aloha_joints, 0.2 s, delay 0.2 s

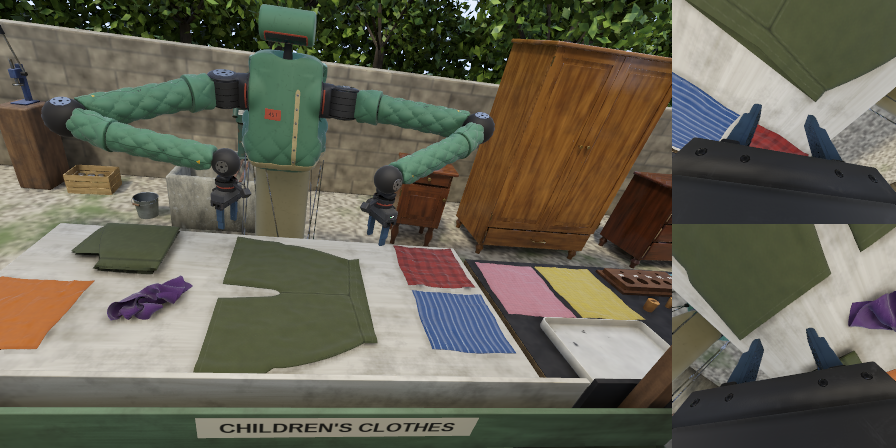R joints 79 52 -97 134 74 -84 17, 527 -156 965, 0 0 -100, 92 -39 0, 61. L joints 94 69 -110 126 82 -76 -8, 599 345 984, 0 0 -100, -92 -40 0, 61. Torso joints 765. Base. Camera 1568 55 1565, -86 13 -48, 8 99 12
[1.648, 1.197, -1.915, 2.191, 1.429, -1.332, -0.148, 0.55, 1.381, 0.904, -1.690, 2.340, 1.287, -1.463, 0.292, 0.55, 0.765, 0.000, 0.000, 0.000]

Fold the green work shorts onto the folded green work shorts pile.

[1.564, 1.163, -1.972, 2.238, 1.297, -1.252, -0.288, 0.47, 1.316, 0.867, -1.788, 2.418, 1.147, -1.433, 0.180, 0.47, 0.763, 0.000, 0.000, 0.000]
